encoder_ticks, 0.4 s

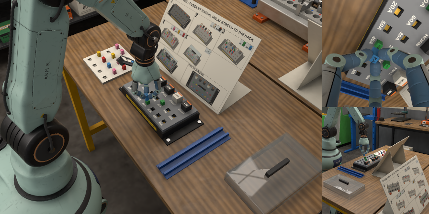R joints -1 9 127 1 36 12, 354 8 103, 1 1 -100, 98 -21 0, 11, tips 0 -13 146, 12 7 146, -12 7 146. Torso joints 269. Base. Camera -138 -516 861, 48 45 -76, 68 -73 0
2039,2147,3492,2058,2456,2187,11,0,-13,146,12,7,146,-12,7,146,269,0,0,2048

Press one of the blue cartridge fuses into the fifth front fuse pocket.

2087,2178,3502,2059,2414,2139,0,0,-7,143,3,1,142,-3,1,141,269,0,0,2048
